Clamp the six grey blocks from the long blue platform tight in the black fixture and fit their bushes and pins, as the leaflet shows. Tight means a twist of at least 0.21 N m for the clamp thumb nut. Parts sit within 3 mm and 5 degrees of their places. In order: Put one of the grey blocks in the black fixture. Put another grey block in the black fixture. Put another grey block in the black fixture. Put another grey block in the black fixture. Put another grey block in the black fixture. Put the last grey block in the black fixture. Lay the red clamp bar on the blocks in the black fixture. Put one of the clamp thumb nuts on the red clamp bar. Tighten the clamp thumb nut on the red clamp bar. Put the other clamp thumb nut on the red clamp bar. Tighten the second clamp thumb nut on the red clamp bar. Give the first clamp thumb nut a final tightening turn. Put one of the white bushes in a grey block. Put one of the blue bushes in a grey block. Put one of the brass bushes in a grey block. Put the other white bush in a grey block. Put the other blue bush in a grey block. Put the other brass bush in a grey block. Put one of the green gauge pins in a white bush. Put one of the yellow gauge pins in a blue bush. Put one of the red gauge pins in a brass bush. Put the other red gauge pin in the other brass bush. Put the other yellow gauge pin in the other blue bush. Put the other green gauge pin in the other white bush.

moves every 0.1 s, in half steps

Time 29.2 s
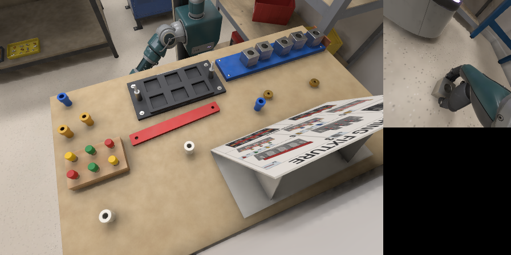C563 R456842404500600501596499527040t515519624i524574626m507574626r491540565l479539559e411723426

Rt504538487i498484496m499484493r500500497l501500497
R501490502t504539485i498481495m499481493r500500497
R501474502t504540484i498478494m499479492r500500497l501501497
R497460503r500500497
R493450509l500500498
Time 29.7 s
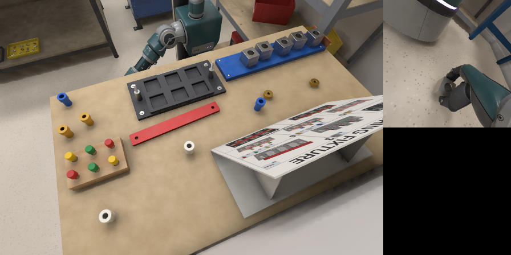C563 R455837405500600501596500527037t516522624i523574625m506574625r491540561l479540555e408719426

R489452515r499500497l500500498
R490462517t503539485l500500498
R491478514t503538486i499479495m500480493r500501497l500501498
Rt502536487r500501498l500501498
R501496502t502535488i499481495m500481494
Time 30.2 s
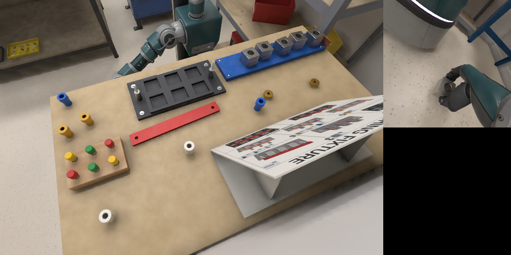C563 R453829408500600501596500527038t515522624i524574625m506574625r490541557l479541552e402711428

Rt502533488m499482494r500501499l500501499
Rt502532490i498483496m499483495l500501499
Rt502530491i498484497m499484495r500501499
R500492500r499501499
R500484500t503530491e502486495
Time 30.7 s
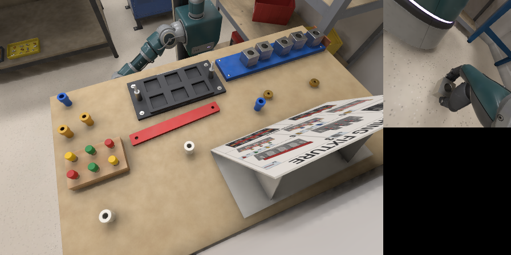C563 R453828408500600501596499527038t514521624i523574626m506574625r490542556l478542551e402711427

R500478500i499485496m500485495r499502499e504478494
R500474500e504476499
R500468500t503531490i499484496m500484495e503472501
R500460500t503533489e500464500
R500454500t504535488i498483496m499483494e498458501
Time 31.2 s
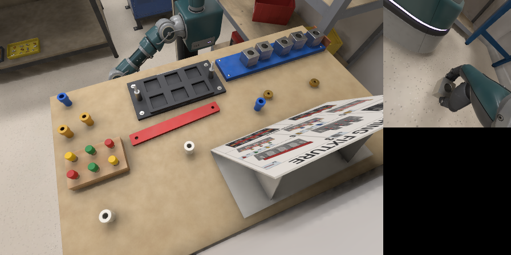C563 R453820408500600501596499527038t514521624i524573625m507574625r489543556l478542551e402703427

R500448500m499482494e498454501
R500446500e498452501
R500448500e497452499
R501454502e500458500
R501458502e502462499
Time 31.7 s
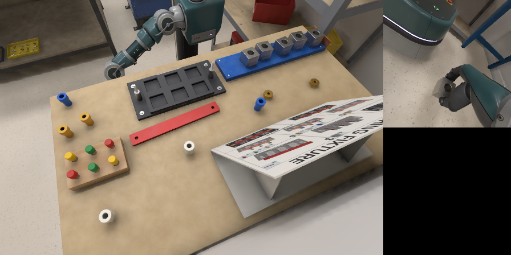C563 R453807408500600501596499527038t514521624i524574625m507574625r489543556l478542551e402690427

R501458502e503462501
R502454499e500458500
R501456502e500460500
R500456500e500460500
R500458500e500460500
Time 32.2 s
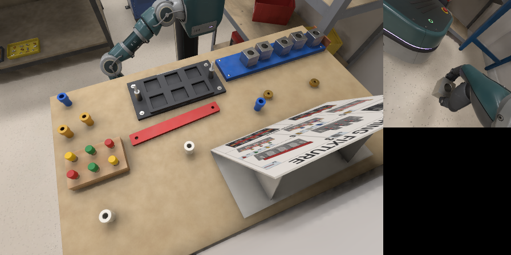C563 R453795408500600501596500527038t514521624i524574625m507574625r489543556l478542551e402678427

R500458500e500462500
R501460502e501464502
R501460502e503462501
R500456500e502460499
R500454500t505535488m498483494e500458500
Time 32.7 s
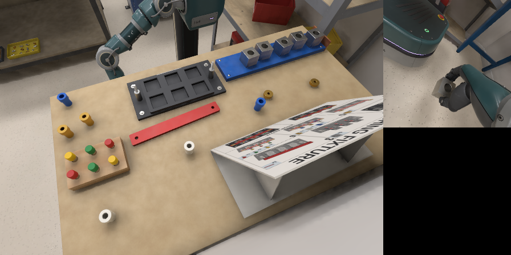C563 R453784408500600501596500527038t514521624i524574625m507574625r489543556l478542551e402667427

R501452502e500458500
R501452502e500456500
R500454500e500458500
R500458500e502462499
R500456500t504536487i499482495m500483494e500460500
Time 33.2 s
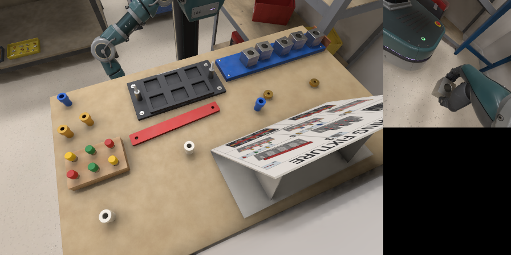C563 R453773408500600501596500527038t515521624i523574625m506574625r489543556l478542551e402656427

R501456502e500460500
R501458502e500462500
R503460501e500464500
R502462499e503466501
R500460500e503462501
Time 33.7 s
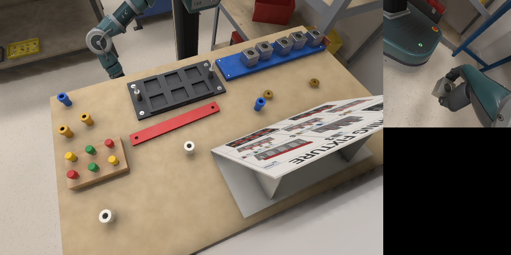C563 R453762408500600501596500527038t515521624i524574625m506574625r489543556l478542551e402645427

R499454503e500456500
R501454502e500458500
R500454500e500458500
R501456502e500460500
R501456502t503535488m499483495e500462500
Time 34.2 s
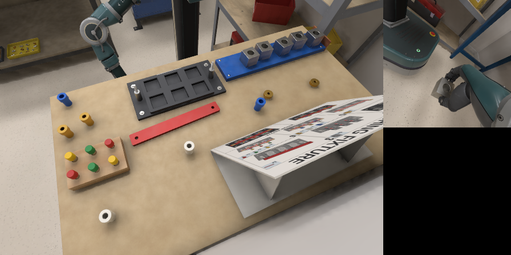C563 R453751408500600501596499527038t516521624i524574625m506574625r489543556l478542551e402633427

R501458502e501462502
R500456500e503460501
R503454501t503534489i498483496m500484495e502458499
R503452501e500456500
R501454502e500458500
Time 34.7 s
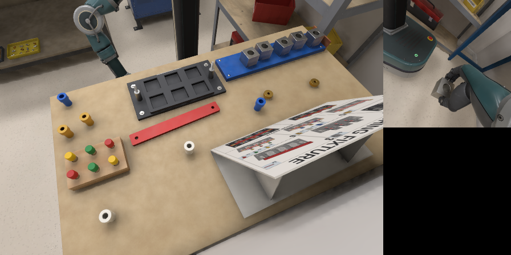C563 R453738408500600501596499527038t515521624i524574625m506574625r489543556l478542551e402622427

R498458501t503532489i498484496m500485495e500460500
R500462500e503466501
R501466502e506470500
R501474502e504476500
R503480501e502484499
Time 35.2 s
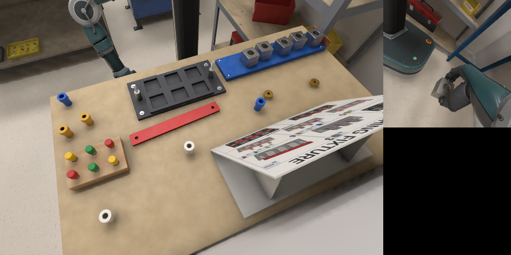C563 R453731408500600501596500527038t516521624i524574625m506574625r489543556l478542551e403612427

R503486501501498502500e500492500
Re500496500
R501496502500500500500
hold
hold
R501496502
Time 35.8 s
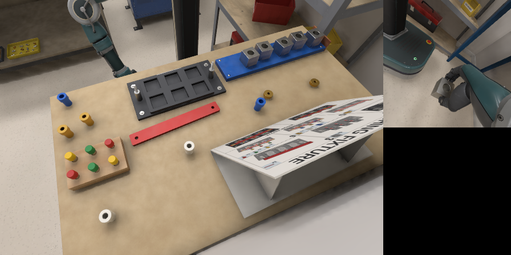C563 R453729408500600501596500527038t516521624i524574625m506574625r489543556l478542551e403611427

R501488502e500490500
R501472502e500474500
R500456500e500460500
R501446502e498450501
R501442502e496448500
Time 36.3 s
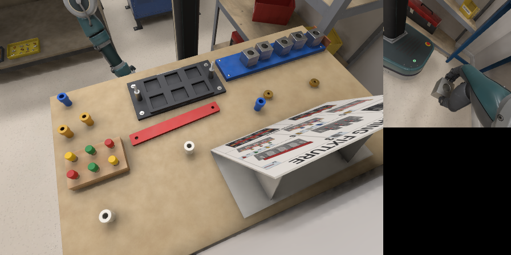C563 R453721408500600501596500527038t516521624i524574625m506574625r489543556l478542551e402603427

R501448502e496452500
R500456500e500460500
R501458502e501462502
R501458502e501462502
R503460501e502464499
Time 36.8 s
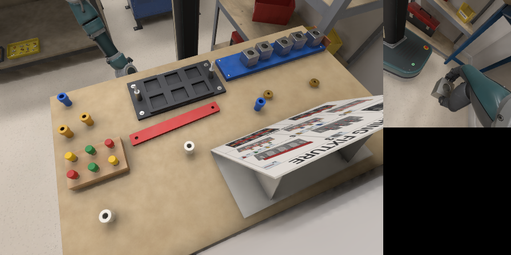C563 R453709408500600501596500527038t516521624i524574625m506574625r489543556l478542551e402591427

R503470501e506470500
R501484502e506486500
hold
hold
hold
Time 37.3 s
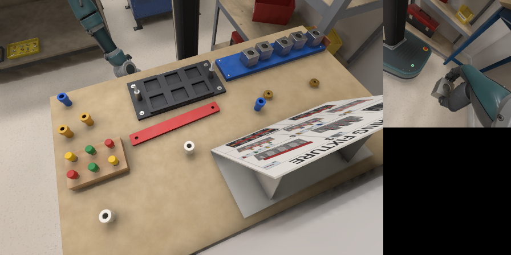C563 R453706408500600501596500527038t516521624i524574625m506574625r489543556l478542551e403587427

hold
R493476503
R481454505
R469428508
R461412511
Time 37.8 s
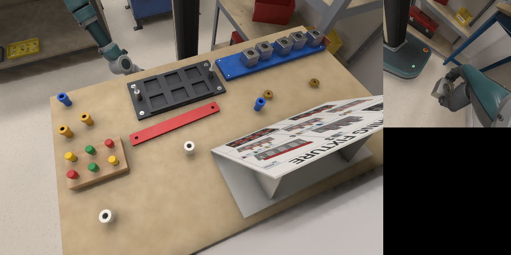C563 R450699409500600501596500527038t516521624i524574625m506574625r489543556l478542551e398579428

R459402512
R463398510
R471396507
R478394504
R487392501
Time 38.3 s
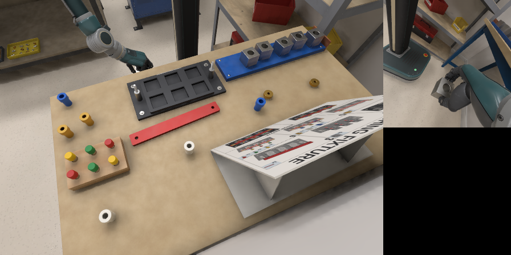C563 R440672411500600501596500528038t516521624i524574625m506574625r489543556l478542551e388554435

R491392499
R493392498
R496392500502502499500e493430543
R495392498500514500500
R495392498500526500500t502533489
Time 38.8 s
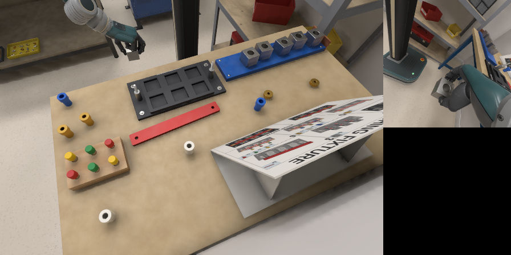C563 R437640410500600501597500524038t516521624i524574625m506574625r489543556l478542551e386532447

R499392492500542500500
R507396480500554500500
R514402464500560500500e507452562
R522412453499564498500e505472552
R532430438499568498500e510474520
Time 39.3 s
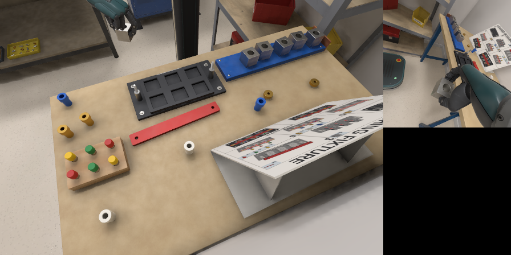C563 R439615404500600501598501481038t515521624i524574625m506574625r489543556l478542551e388516463

R538450427500568500500
R540470426500560500500
R540484433498552501500e542448432
R537492436498548501500e558442419
R538494438497544499500
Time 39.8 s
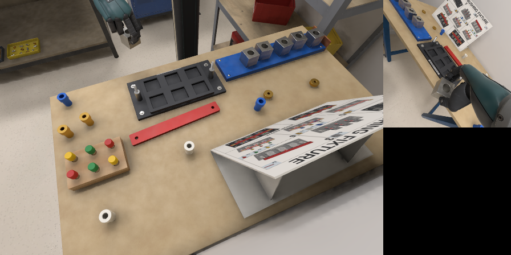C563 R449606384499600501570501428038t515521624i524574625m506574625r489543556l478542551e399501449

R540498439499542498500
R542500436499540498500
R545508424498538501500
R546522420498534501500e617496398
R540550433498520501500e573534407
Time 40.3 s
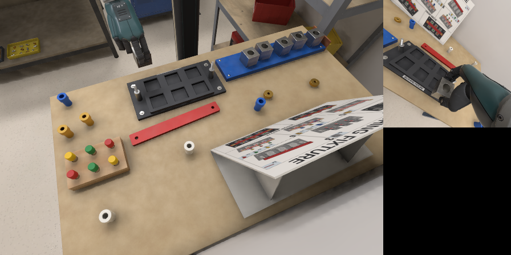C563 R461608364500600501540501408038t515521624i524574625m506574625r489543556l478542551e433488421

R526566456e535556420
R511562479e514552443
R502542495e501538465
R499518503e496522484
R500504504e495510493
